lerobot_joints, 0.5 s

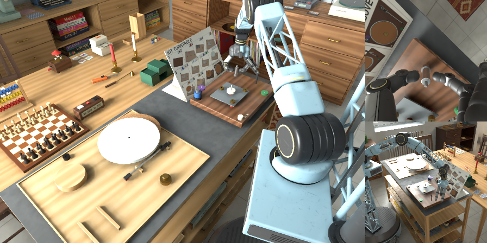R joints 62 61 -13 66 14 55 87, 369 -793 900, 0 0 -100, -96 -29 0, 28, tips 0 -27 158, 30 123 158, 0 24 160, -30 119 162. Torso joints 558. Base. Camera 215 576 1709, 26 -70 -67, -94 -33 -1
{"j1.pos": 61.7, "j2.pos": 60.6, "j3.pos": -13.5, "j4.pos": 66.0, "j5.pos": 14.2, "j6.pos": 55.2, "j7.pos": 86.6, "grip.pos": 18, "thumb_x.pos": 0.0, "thumb_y.pos": -26.8, "thumb_z.pos": 157.9, "index_x.pos": 30.3, "index_y.pos": 122.9, "index_z.pos": 158.2, "middle_x.pos": 0.0, "middle_y.pos": 24.5, "middle_z.pos": 160.2, "ring_x.pos": -30.3, "ring_y.pos": 119.4, "ring_z.pos": 161.8, "t1.pos": 558.4, "forward.pos": 0.0, "left.pos": 0.0, "turn_left.pos": 0.0}

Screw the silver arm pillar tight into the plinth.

{"j1.pos": 68.0, "j2.pos": 60.2, "j3.pos": -1.2, "j4.pos": 65.3, "j5.pos": 1.1, "j6.pos": 55.0, "j7.pos": 40.3, "grip.pos": 18, "thumb_x.pos": 0.0, "thumb_y.pos": -26.7, "thumb_z.pos": 158.0, "index_x.pos": 30.3, "index_y.pos": 124.0, "index_z.pos": 156.8, "middle_x.pos": 0.0, "middle_y.pos": 24.4, "middle_z.pos": 160.3, "ring_x.pos": -30.3, "ring_y.pos": 123.3, "ring_z.pos": 157.9, "t1.pos": 558.3, "forward.pos": 0.1, "left.pos": 0.0, "turn_left.pos": 0.0}
